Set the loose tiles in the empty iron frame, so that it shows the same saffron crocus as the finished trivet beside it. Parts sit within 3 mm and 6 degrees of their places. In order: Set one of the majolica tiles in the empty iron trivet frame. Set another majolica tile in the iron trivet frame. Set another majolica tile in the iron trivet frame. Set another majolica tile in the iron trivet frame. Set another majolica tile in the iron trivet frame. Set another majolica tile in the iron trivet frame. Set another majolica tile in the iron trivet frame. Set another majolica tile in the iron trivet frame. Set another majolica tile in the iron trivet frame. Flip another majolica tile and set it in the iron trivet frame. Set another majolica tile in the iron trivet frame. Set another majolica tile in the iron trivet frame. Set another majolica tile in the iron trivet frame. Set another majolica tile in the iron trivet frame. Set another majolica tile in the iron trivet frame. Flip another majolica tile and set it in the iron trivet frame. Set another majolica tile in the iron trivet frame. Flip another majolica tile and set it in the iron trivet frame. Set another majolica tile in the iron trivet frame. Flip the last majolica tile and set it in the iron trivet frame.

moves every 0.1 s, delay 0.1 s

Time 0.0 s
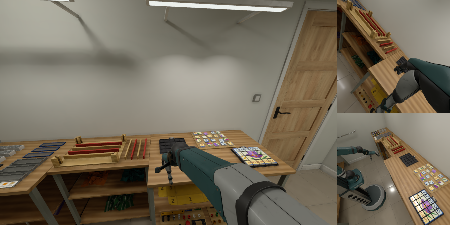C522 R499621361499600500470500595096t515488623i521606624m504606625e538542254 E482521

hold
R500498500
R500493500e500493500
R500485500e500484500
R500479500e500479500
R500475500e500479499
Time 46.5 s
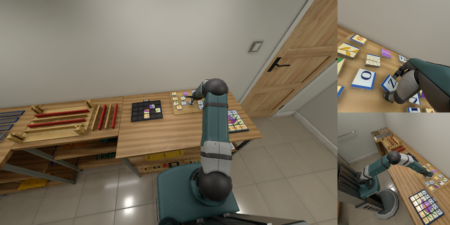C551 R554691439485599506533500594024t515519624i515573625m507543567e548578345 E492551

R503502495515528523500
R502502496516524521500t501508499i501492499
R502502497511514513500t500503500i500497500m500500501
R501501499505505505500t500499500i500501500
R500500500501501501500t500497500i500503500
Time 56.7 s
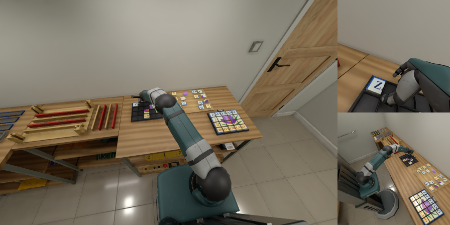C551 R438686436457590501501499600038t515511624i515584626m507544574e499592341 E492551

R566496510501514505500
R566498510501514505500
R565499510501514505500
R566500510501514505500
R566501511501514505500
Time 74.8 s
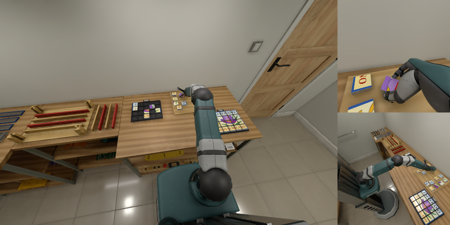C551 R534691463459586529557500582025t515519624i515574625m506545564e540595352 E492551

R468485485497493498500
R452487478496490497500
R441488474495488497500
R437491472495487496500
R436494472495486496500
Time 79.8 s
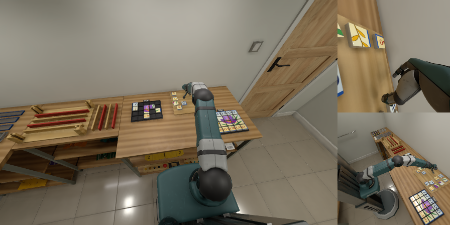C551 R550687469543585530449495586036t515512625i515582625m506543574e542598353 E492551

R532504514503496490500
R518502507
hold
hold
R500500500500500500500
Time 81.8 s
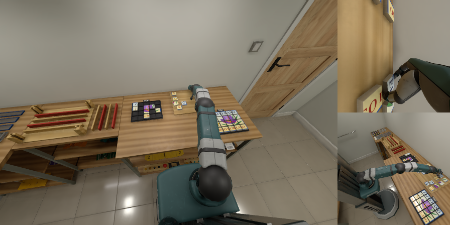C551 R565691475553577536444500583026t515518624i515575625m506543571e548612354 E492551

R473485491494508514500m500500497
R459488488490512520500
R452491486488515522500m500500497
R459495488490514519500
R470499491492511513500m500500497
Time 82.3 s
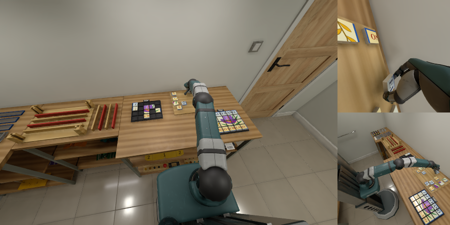C551 R549685470535592518459498591026t515518624i515574625m506543567e543603354 E492551

R483507495495506507500
R493513498
R499514500t502512498m500501498
R500512500
R500509500
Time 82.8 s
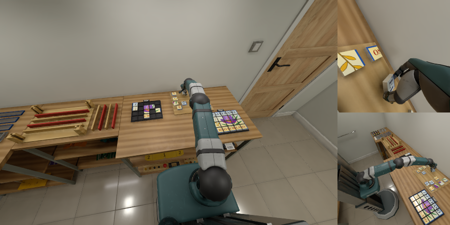C551 R540689467524597508469500595026t515518624i515574625m506544564e540606354 E492551

R500506500500502502500
R502503501498513510500
R504500502497525518500
R505500501498531523500
R505500500500533524500
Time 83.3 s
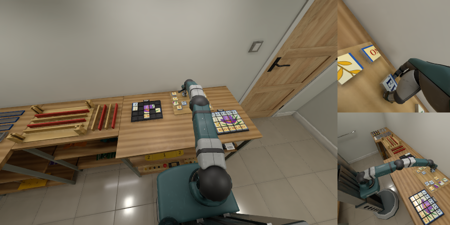C551 R541691467512599502487499599026t515519624i515574625m506544562e541610354 E492551

R504500499503533525500
R504500498505530523500
R503493498504519514500
R499487498
R484487495499497500500
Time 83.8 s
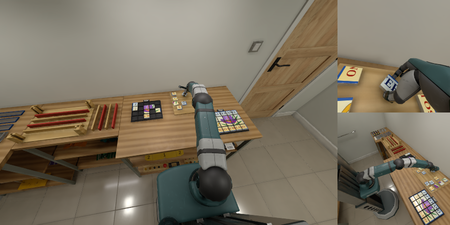C551 R541690467475596511539500592025t516519624i515574625m506544562e543603354 E492551

R468491491498492498500
R454493486498489497500
R444494483497487496500
R439495481497485496500
R438496481497485496500
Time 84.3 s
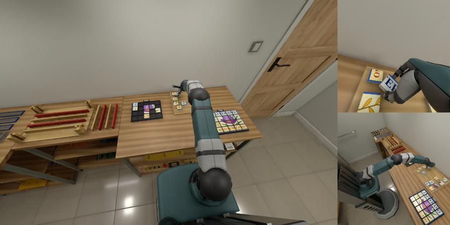C551 R526686462476597506528501596025t516519624i515574625m506544562e535594352 E492551

R437497481497485496500
R437498481497485496500
R437499480497485496500
R437499481497485496500
R437499481498485496500
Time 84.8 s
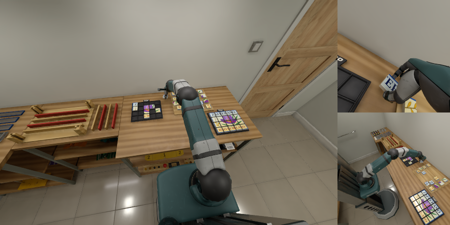C551 R494685452484599495501505600025t516519624i515574625m506544562e520591349 E492551

R437501480498485496500
R438502480498485496500
R441502481498485496500
R452503484499488497500
R465503489499492498500
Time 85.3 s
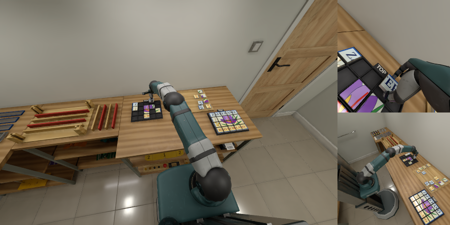C551 R462685442495599488474510596025t516519624i515574625m506544562e506597346 E492551

R481502494499496499500
Rt500510499m500501500
R499500499
hold
R500500500
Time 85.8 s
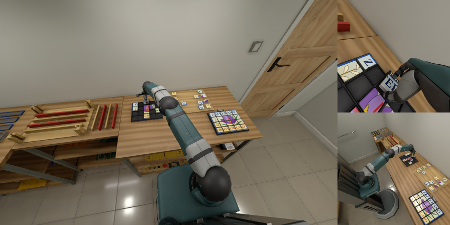C551 R449686438499599486464513592025t515519624i515574625m506545562e501602345 E492551

R501503501500504503500
R502507501499508505500
R502508501499506503500
R501508500t501508499i501492499
R500504500t500503500i500497500
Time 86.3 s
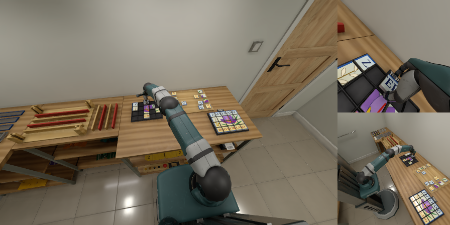C551 R449689438494599485471512595026t515519624i515574625m506545562e502603345 E492551

R500501500t500499500i500501500
Rt500497500i500503500
Rt500496500i500503500
Rt500497500
Rm500499504
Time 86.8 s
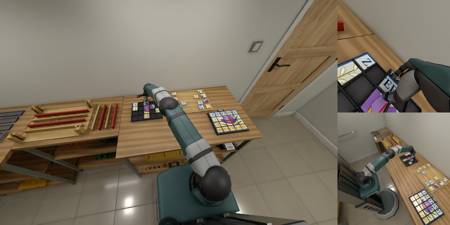C551 R450690438494599485471512595030t515516624i515577625m506545562e502604345 E492551

Ri500501500m500498507
R500499500t500498500i500503500m500498507
R500496500m500499507
R503492501500501500500t500498500i500503500m500500505
R516491507501503501500
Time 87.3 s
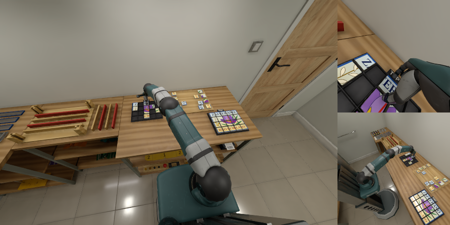C551 R450689438494599485471512595033t515514624i515580625m506543570e502603345 E492551

R532493514501506501500
R546495521502509502500m500500501
R556495526503511502500
R560497528503511502500
R561498528503511502500
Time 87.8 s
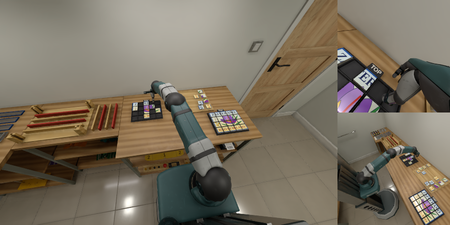C551 R468686446490599490482509598035t515513624i515581625m506543574e510598348 E492551

R561501528503511502500
R561501528503511501500
R560503527503510501500
R559504526503510501500
R548505521503508501500
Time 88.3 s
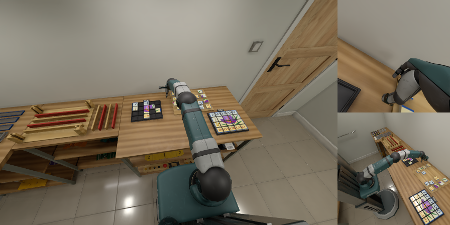C551 R499686461485599497502503600035t515513624i515581625m506543574e524602352 E492551

R534505516503506501500
R518503508
R507501503
R502500500500500500500
hold
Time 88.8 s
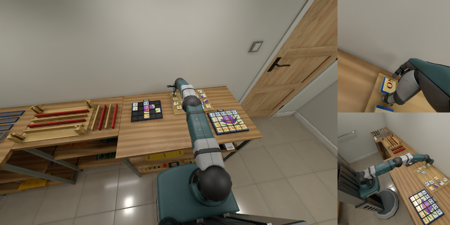C551 R514688468484599502512500599035t515513624i515581625m506543574e531610354 E492551

R500501500
R500505500
R500510500
R501510500t500505500i500496500m500500499
R501506500i500495500m500501500
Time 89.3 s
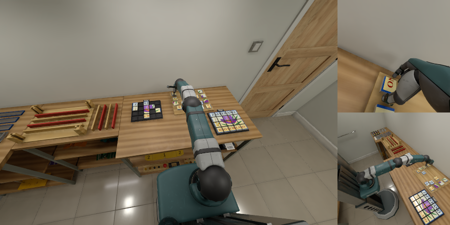C551 R514690468484599502512500599035t515513624i515581625m506543574e531612354 E492551

R500502500t500512500i500488500
Rt500511500i500488500m500500501
Rt500501500i500499500
Rt501503499i501496499m500500499
Rt501507498i501492498m500500497
R500499500t501510498i501489498
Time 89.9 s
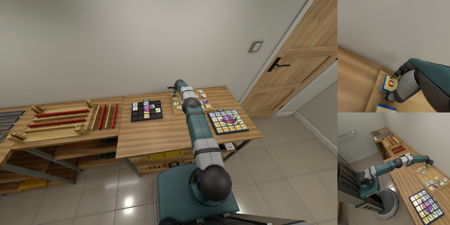C551 R515691468484599502512500599027t515518625i515576626m506544574e531614354 E492551

R500493500m500500497
R500486500500498499500t500512498i501489498m500500497
R499487500501490493500m500500497
R497492499503480486500m500500497
R496494499504472479500
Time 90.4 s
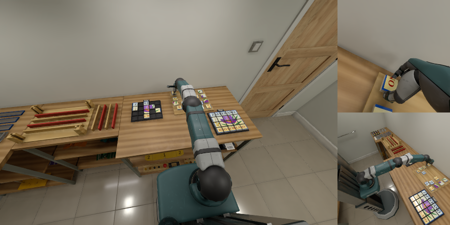C551 R515688468488599502506499600025t515519624i515574625m506544569e531611354 E492551

R495494499504468476500t501511498m500500497
R496495499504472479500
R498498499503479484500m500500497
R499504499502489492500
R499511499
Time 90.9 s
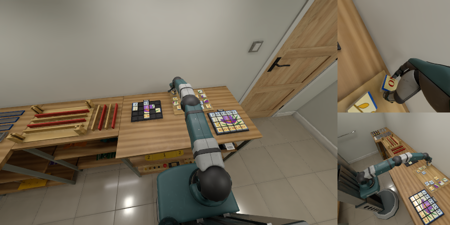C551 R514685468522597511457499590025t515519624i515574625m506544565e529608354 E492551

R500514500m500501498
R500512500500500500500
R500508500
R500505499501498498500
R499504498506487490500
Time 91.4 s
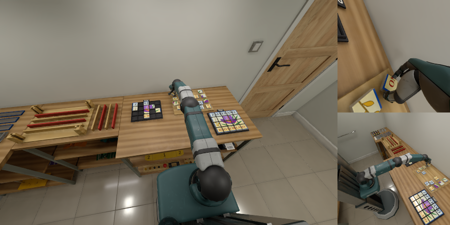C551 R514691468524596513455500589025t515519624i515574625m506545563e528612354 E492551

R498503497511478483500t500508499i501492499
R498501497509484487500t500502500i500497500
R499500498504494495500t500499500i500501500
R500500500t500497500i500503500
Rt500496500i500504500
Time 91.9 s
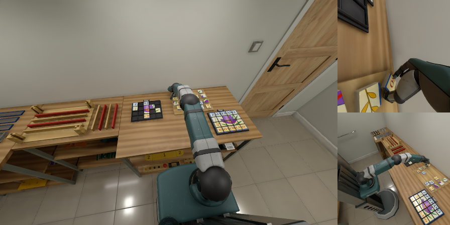C551 R514692468536588530436500577027t515518624i515575626m506545563e527605353 E492551

hold
Rm500499503
Rm500499506
R500499500t500498500i500502500
R500493500m500500506
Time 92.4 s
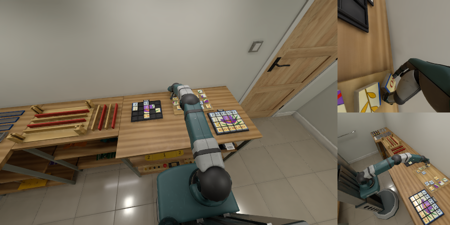C551 R514692468536588530436500577032t515515624i515579626m506544565e527605353 E492551

R501486500499502501500m500500506
R501485501498510509500
R502488502498519518500m500500503
R504492502497528526500
R505494501497533531500
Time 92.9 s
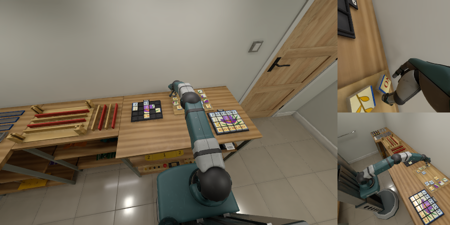C551 R514686468528593524448494585034t515513624i515580625m506544573e528602353 E492551

R505496501497535534500
R505499501497536534500
R505503500497535534500
R505506499497534533500
R505507499498528528500
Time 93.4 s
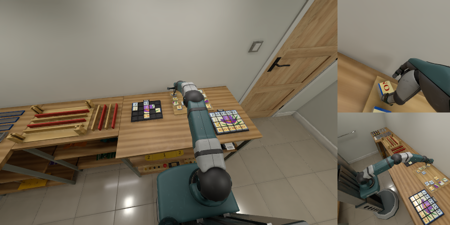C551 R514685468480597516516488598034t515513624i515580625m506544574e531599353 E492551

R504508499499521520500
R502506499499511511500
hold
hold
R501500500500500500500
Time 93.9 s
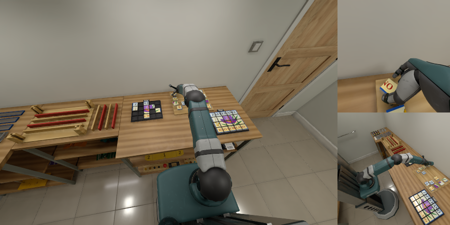C551 R515688468457587524548500588034t515513624i515580625m506544574e532599353 E492551

hold
R500501500t500499500i500501500
R500506499
R500510498501501501500t500501500i500499500
R500509499t500506500i501495500m500500499
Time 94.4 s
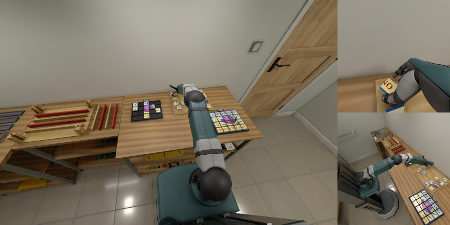C551 R515688468457587524548500587034t515513624i515581625m506544574e532600353 E492551

R500505500t500505500m500500501
R500502500t500512500i500488500
Rt500511500i500488500m500500501
Rt500499500i500499500
Rt500503499i501495499m500500498
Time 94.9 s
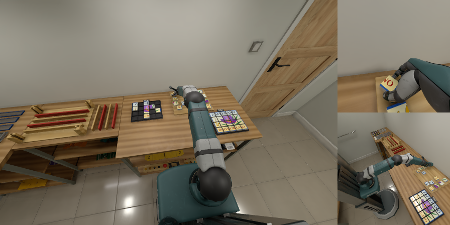C551 R515691468456586525549500587026t515519625i515575626m506543575e533601353 E492551

Rt500508498i501491498m500500497
R499500500499498498500t500510498i501490498m500500497
R497499500495489489500t500512498i501488498m500500497
R496499501492480481500t501512498m500500497
R495499500492474477500m500500497
